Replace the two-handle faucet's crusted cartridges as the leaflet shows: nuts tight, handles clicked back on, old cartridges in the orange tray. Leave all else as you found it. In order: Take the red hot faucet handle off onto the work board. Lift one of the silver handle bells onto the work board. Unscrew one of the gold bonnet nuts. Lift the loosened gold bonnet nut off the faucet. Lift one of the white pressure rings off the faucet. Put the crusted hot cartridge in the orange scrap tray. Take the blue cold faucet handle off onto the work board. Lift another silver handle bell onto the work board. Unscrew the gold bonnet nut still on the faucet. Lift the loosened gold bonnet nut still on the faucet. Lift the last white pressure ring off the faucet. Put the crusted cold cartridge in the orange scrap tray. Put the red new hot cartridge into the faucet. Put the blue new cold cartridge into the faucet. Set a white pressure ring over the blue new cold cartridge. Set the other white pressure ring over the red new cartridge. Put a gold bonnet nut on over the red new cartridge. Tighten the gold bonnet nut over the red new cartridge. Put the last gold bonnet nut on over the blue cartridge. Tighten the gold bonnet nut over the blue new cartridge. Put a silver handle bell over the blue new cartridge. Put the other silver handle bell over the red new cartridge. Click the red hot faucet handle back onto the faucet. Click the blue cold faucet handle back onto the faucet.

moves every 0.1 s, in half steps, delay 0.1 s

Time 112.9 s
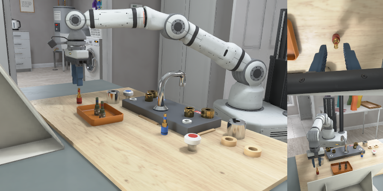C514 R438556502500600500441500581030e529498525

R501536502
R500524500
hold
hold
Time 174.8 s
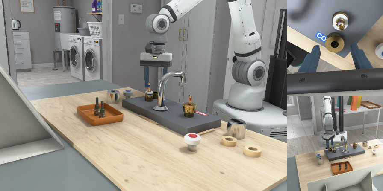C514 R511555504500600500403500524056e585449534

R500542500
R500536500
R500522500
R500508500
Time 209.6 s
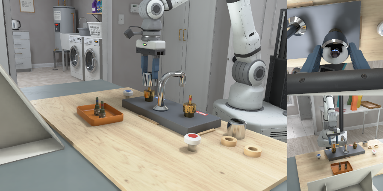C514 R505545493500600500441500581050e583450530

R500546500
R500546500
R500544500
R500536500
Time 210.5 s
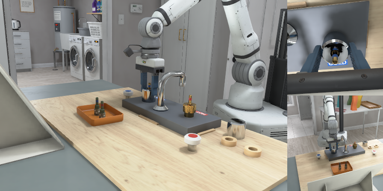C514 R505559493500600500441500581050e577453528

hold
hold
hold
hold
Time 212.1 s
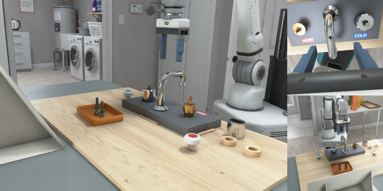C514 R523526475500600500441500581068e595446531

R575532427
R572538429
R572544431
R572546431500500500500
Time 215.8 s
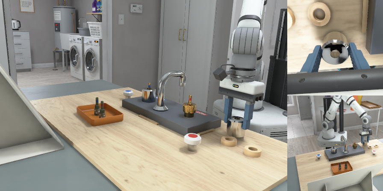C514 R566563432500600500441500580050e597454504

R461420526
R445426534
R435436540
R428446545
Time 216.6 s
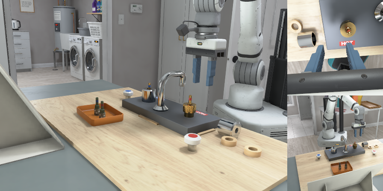C514 R541538448500600499441501581040e595449518

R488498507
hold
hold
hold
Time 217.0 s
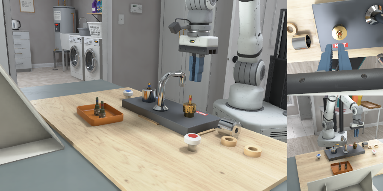C514 R538537450500600499441500581006e594449519

R511502490505486503540
R521504482511472507540
R526504477514468510540
R524504479514468510540
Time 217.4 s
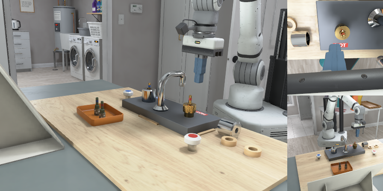C514 R541538448497600505431494572000e594450518

R524506479515466508540
R524506479515466506540
R525506479515468506540
R525506479518468504540
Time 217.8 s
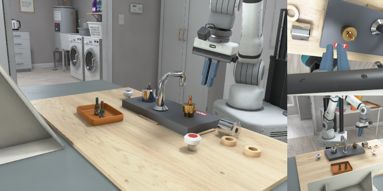C514 R546539443489598514416483552011e596451513

R524508479518468504540
R524510479518468504540
R524508479518468502537
R524508479518470500500
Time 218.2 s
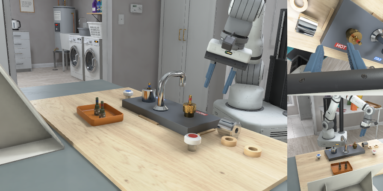C514 R551541439481595523407475527047e597453506

R524512479520470501500
R523512481520470501500
R523512481521470499500
R521514480521470499500
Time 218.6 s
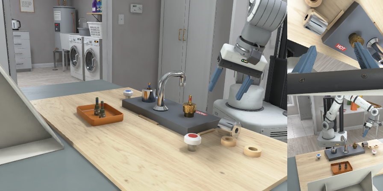C514 R556543434474591532404472502071e599456499

R521516480521470499500
R521518482523472497500
R518520484523472497500
R518522484524472495500
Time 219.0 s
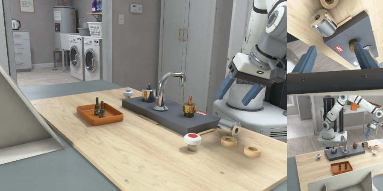C514 R561547430468585541406476477071e601461491

R518524486524472495500
R515526487524474495500
R511528490524474495500
R508530494524474493500
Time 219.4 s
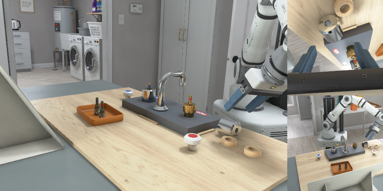C514 R564552427462579548412485454071e603467483

R505532497527476492500
R502532499526478494500
R500520498515486495500
hold
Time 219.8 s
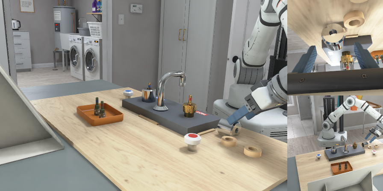C514 R565559426456571555421499438071e604473476

R500500502500500500500
hold
R500502502
R493512511
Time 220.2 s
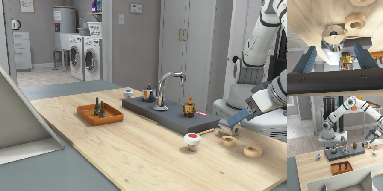C514 R565559426456571555422500438071e604474475

R485524519500498500500
R482532523
R482532523
R485526521
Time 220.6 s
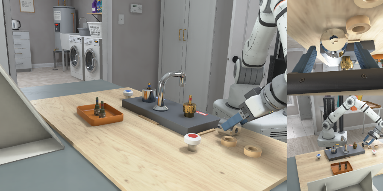C514 R562565430456571555422500437071e603473476

R488520516
R494512509
hold
hold
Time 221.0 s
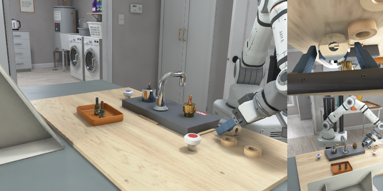C514 R560569433456571555422500437071e601473476

R500498500500500500460
R500498500500500500460
R500500500500500500460
R500500500
R500500500500500500460
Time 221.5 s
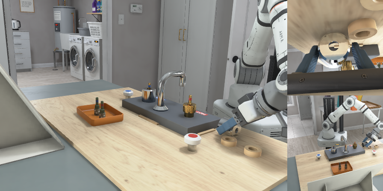C514 R560568433456571555422500437057e601473476

R500500500500500500460
R500500500500500500490
R500500500500500500490
R500500500500498500490
hold
R500500500500500500500
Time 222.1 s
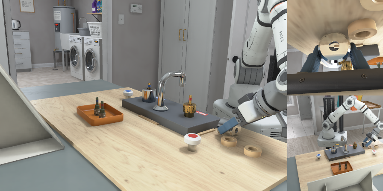C514 R560568433455571555422500437050e601473476

hold
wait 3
R500488500
R500476500498502501500
R498470501490508508500
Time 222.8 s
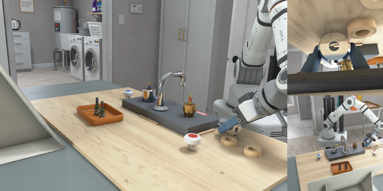C514 R560567433455571555422500437050e601473476

R498472501482514516500
R496474501475518519500
R496472499473518520500
R496472501473518518500
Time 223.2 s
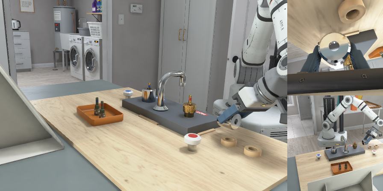C514 R559561433453573549417482447050e602469481

R496474501473520518500
R493474503473520518500
R491474504473520518500
R492474506474520516500
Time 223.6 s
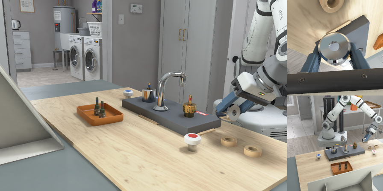C514 R558556433449576541415462465050e604463487

R492476506472520516500
R490476506472520516500
R488474505472522514500
R488476507472522514500
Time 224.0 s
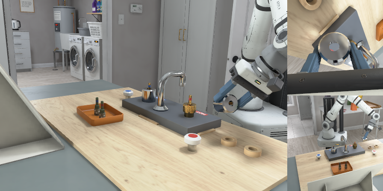C514 R556550435446577533416447488050e605459494

R486478509472520514500
R485478511470520513500
R485480511471520512500
R485482511471520512500
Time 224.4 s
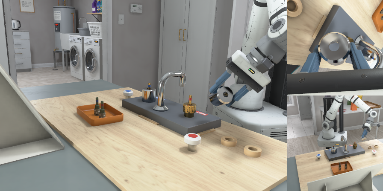C514 R553546437443578525422439513050e605455501

R485482511471522512500
R484484515471522510500
R482484514469520509500
R482488514469520509500
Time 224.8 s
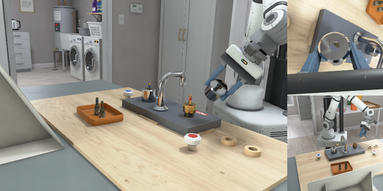C514 R549542439440578516431439539050e605451508

R482488514469520509500
R480490516469522509500
R479492518470522507500
R480494516468520507500
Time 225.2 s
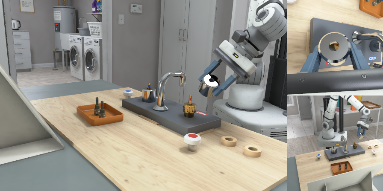C514 R545540443437577508443447562050e606449515

R480496516468520507500
R482496516468520505500
R482500516468520505500
R479500518468520505500
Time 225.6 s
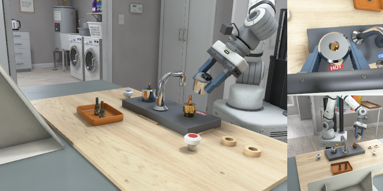C514 R541540446435576499455462581050e606447521

R479504518469520503500
R482504516469520503500
R482506516467518502500
R482508514467518502500
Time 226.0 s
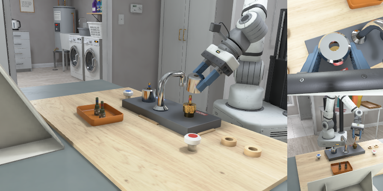C514 R537541449432573491469483593050e607446525

R484510515469518501500
R490518508482512500500
R495526503494504501500
R500530500
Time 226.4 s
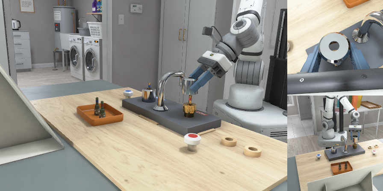C514 R534544452431571485479500598050e607445528

R502526500
R502516500
R500506500
hold
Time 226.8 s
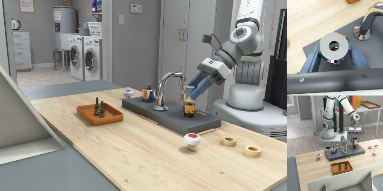C514 R534549452431571485479500598050e605446524

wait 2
R502504499
R503510497
R502524499
R502536500
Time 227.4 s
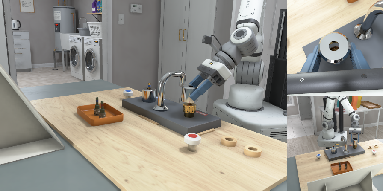C514 R534550451431571485478500598050e605446523

R500542500
R500540500
R500536500
R500530500
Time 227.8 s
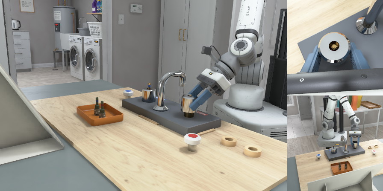C514 R534558451431571485479499598050e602448518

R500516500
R500504500
hold
hold
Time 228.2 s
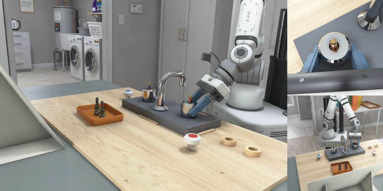C514 R535562451431571485478500598050e601449515

R498502500500500500518
hold
hold
hold
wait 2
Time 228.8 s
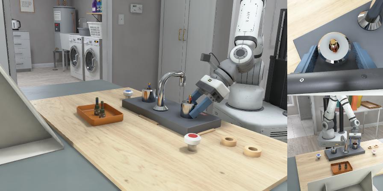C514 R534563451431571485478500598065e601449515

R502484500501498496500
R504460499503492488500
R505432497504488482500
R504414493505486479500
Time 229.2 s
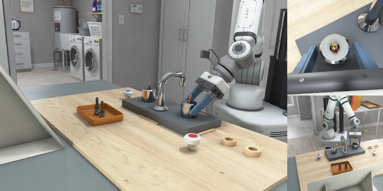C514 R535560451433572485477500597068e602448519

R502410482507486477492
R501422469507484477500
R501450453510484476500
R497486442510484474500
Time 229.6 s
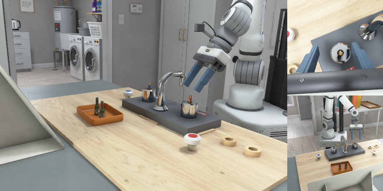C514 R535540448448583481466500594060e606445529

R495516427511486472500
R491534416513486470500
R491540409515486471500
R489542407515484473500
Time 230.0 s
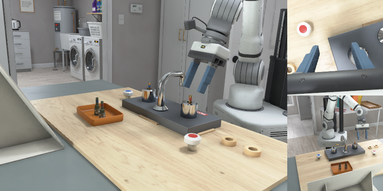C514 R534541433468593485457500590060e597450515

R491544409513484472500
R491550416515486473500
R493554435514486477500
R497554462513486480500
